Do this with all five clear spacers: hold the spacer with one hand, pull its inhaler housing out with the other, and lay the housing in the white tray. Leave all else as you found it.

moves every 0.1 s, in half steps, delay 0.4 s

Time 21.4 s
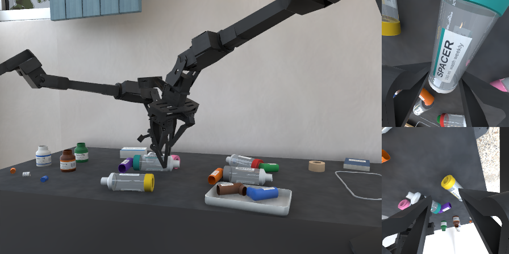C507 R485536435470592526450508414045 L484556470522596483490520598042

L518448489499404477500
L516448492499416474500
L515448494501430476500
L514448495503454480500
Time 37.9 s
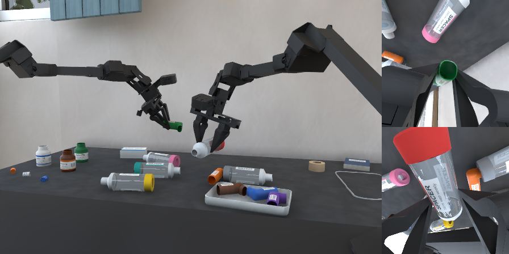C507 R512545473471596501576524440042 L485535504555583513498486599022

R576488572511618508500 L602472332494514488500
R578494570513616512500 L596492334493512490500
R576502569514614515500 L592510339490510493500
R572522564515604516500 L595506342490510490500
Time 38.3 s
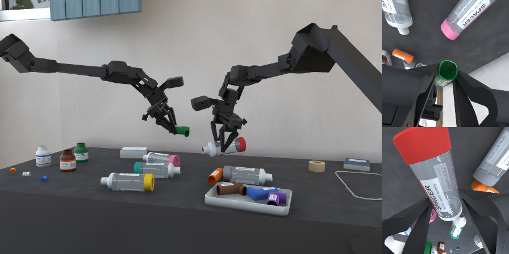C507 R524546483481597516522520405042 L493538491556583509501489599022

R563542557515590516500 L597504343490512490500
R545556541514560511500 L598500341490512490500
R527560525 L595490342491512488500
R512542514508512503500 L592488342491510488500
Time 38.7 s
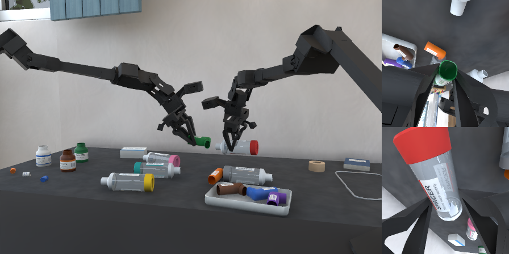C507 R535548493490595530457523413042 L507542464558582500507495600022

R504520508506504502510 L588492348493510490500
R504500508504502501505 L573504375494508491500
R502492507 L556516407494508491500
L534516448
